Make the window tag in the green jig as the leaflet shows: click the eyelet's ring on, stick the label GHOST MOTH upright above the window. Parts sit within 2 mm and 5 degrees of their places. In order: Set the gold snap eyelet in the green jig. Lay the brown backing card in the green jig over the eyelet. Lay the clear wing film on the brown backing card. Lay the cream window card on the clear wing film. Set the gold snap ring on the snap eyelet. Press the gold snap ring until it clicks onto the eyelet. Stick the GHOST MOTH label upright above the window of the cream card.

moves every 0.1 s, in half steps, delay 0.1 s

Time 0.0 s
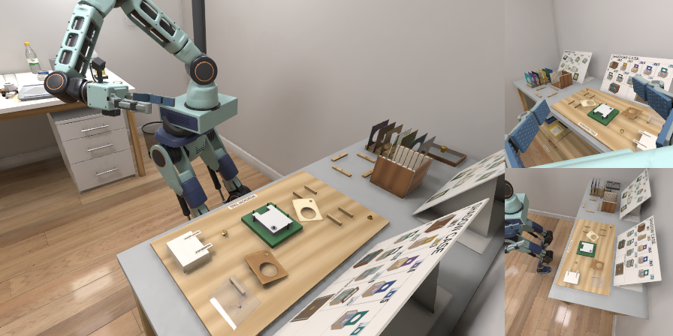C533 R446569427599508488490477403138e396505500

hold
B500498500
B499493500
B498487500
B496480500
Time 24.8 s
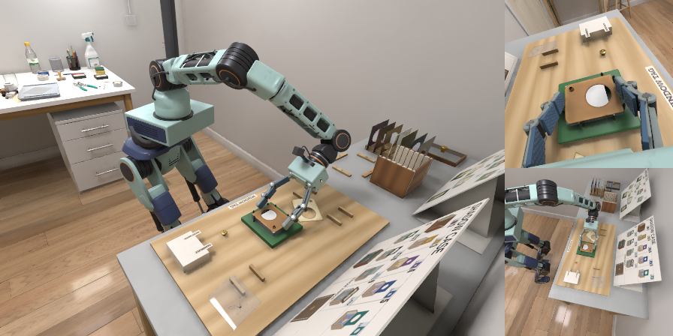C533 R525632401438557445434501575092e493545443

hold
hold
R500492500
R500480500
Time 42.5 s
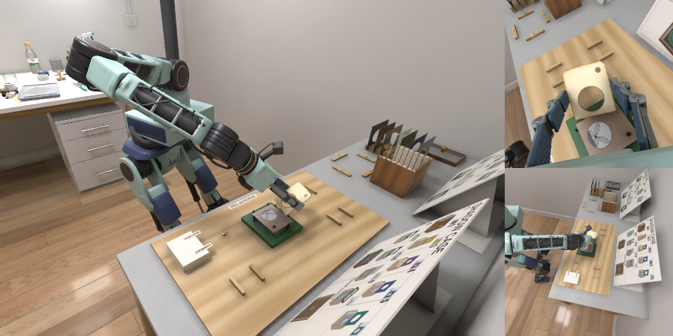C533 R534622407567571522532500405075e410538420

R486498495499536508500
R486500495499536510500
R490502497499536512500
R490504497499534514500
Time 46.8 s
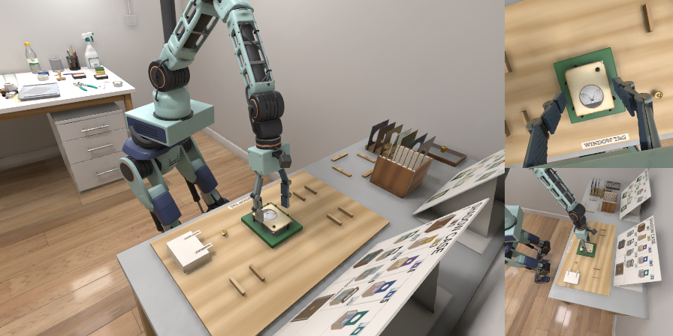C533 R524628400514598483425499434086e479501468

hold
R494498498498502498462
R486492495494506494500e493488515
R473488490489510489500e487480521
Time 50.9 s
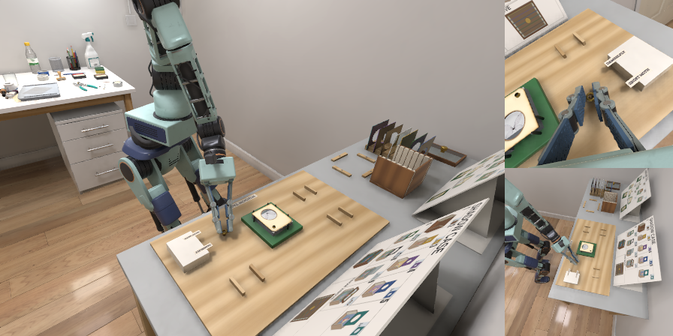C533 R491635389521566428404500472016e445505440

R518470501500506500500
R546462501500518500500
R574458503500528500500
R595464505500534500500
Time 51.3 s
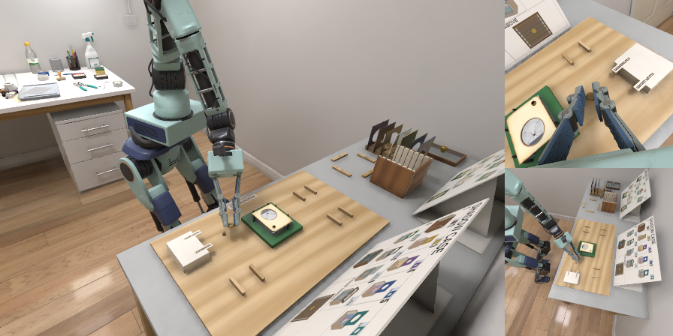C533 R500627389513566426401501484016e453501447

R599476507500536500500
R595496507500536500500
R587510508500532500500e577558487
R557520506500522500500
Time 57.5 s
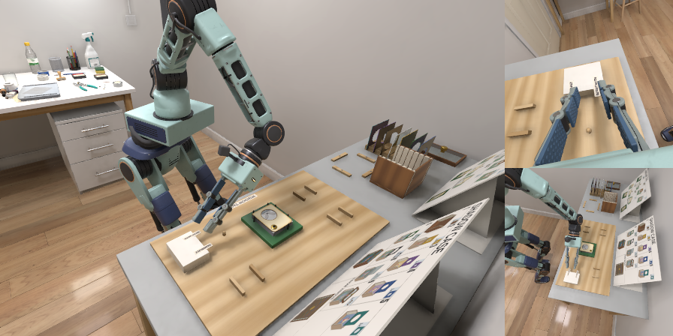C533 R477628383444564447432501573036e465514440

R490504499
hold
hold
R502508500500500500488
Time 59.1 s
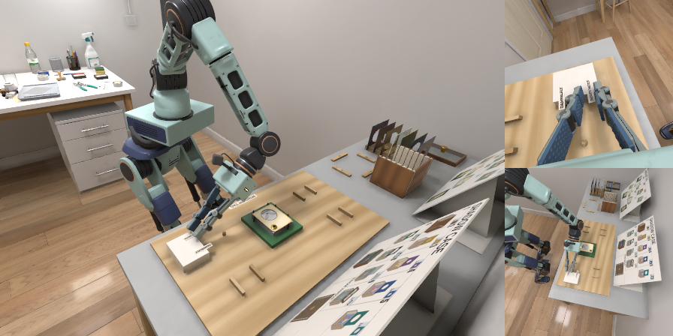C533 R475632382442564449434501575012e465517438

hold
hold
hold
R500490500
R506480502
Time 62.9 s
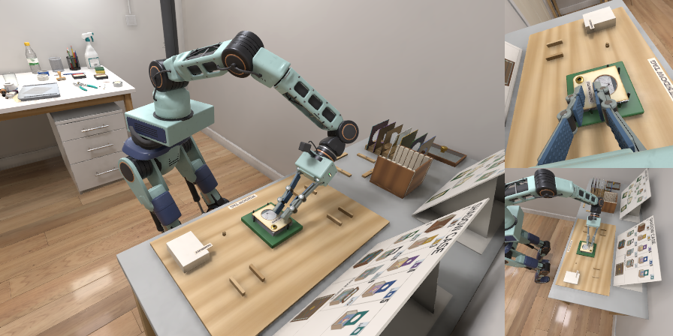C533 R531629401443564448434501575019e496538450

hold
hold
R500500500500500500481
hold
hold
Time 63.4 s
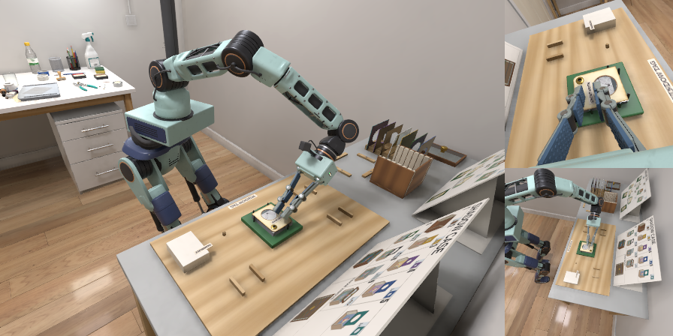C533 R531629401443564448434501575010e496538450

hold
hold
hold
R498500498
R491504493
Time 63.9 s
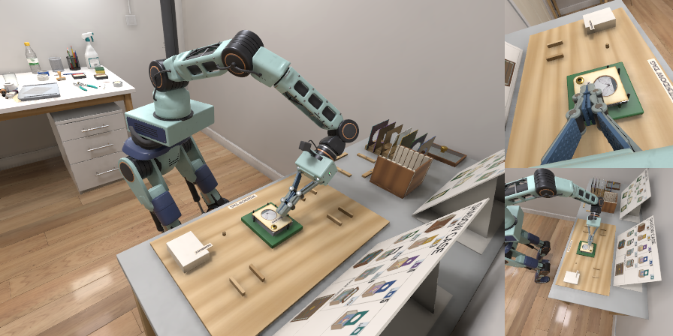C533 R531629401443564448434501575000e496538450

R489506489500502500500
R493506490
R498506496
R498504498
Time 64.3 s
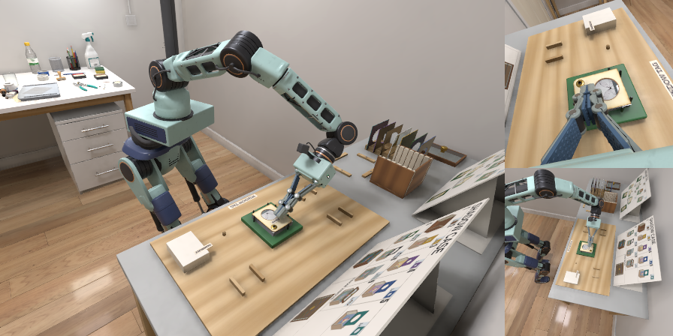C533 R529630399443564449434501575000e496539449

hold
hold
R500494500
R500482500
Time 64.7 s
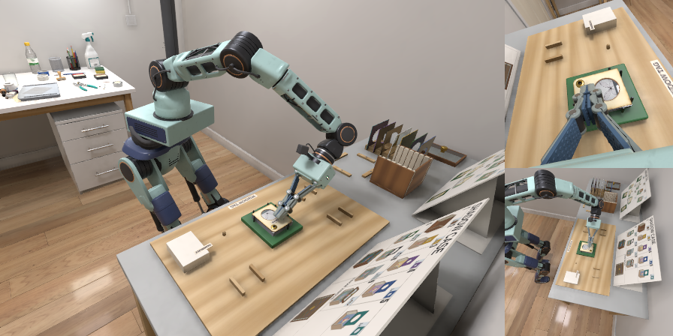C533 R529630399443564449434501575000e496538449

R500480500
hold
hold
hold
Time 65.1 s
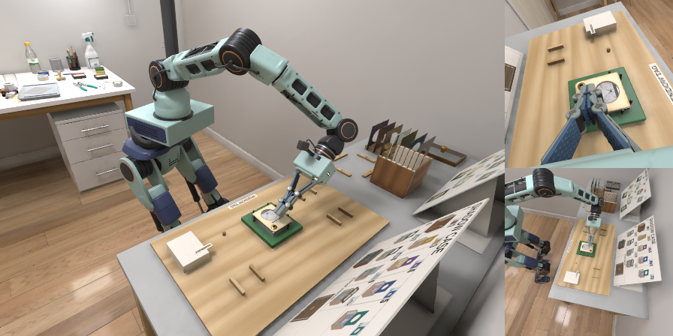C533 R529627399443564449434501575000e495537449

R501488508500492500540
R503476516502482498540
R504464524502476498540
R504460526502472498540
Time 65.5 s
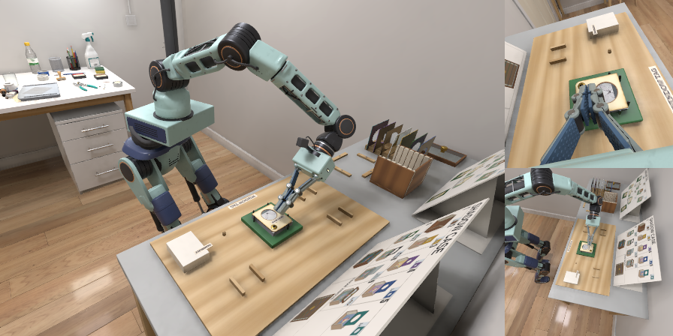C533 R530624401448565445428501569012e492529451

R504464524504474498540
R501472518504480498540
R501486508502490500540
R500494504500498502540
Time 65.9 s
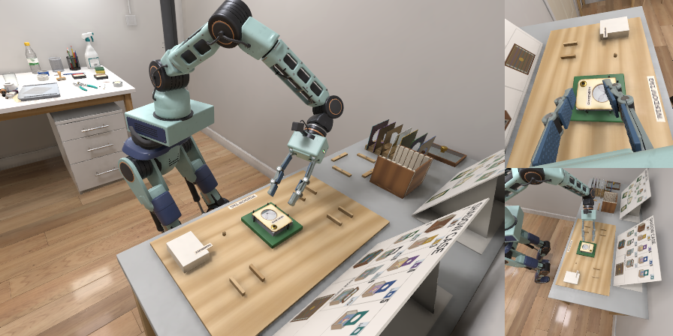C533 R530617406459567437417501556068e487519453

R502500500
hold
hold
hold
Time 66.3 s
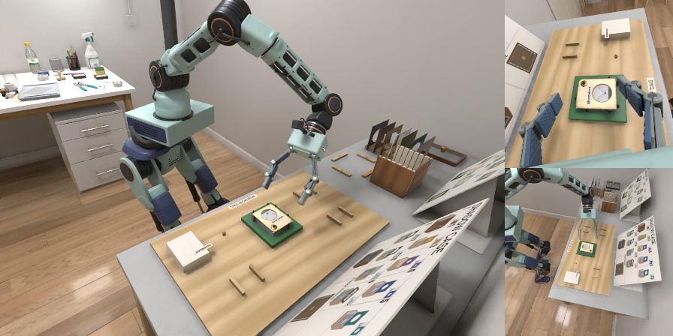C533 R530617406459566437417501556100e487519453

hold
hold
hold
hold
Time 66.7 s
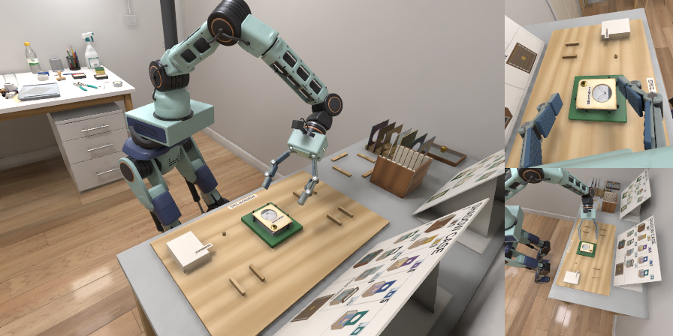C533 R530617406459566438417501556100e487519453

hold
hold
hold
hold
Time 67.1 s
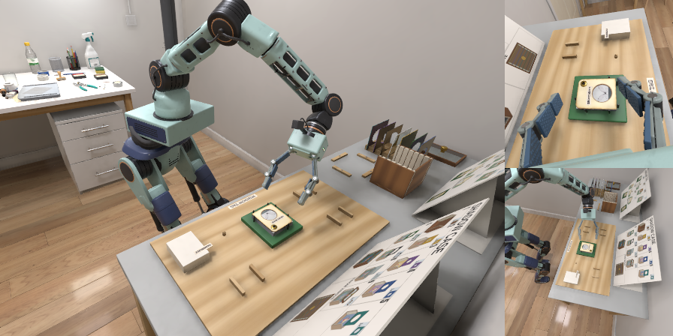C533 R530617406459566438417501556100e487519453

done
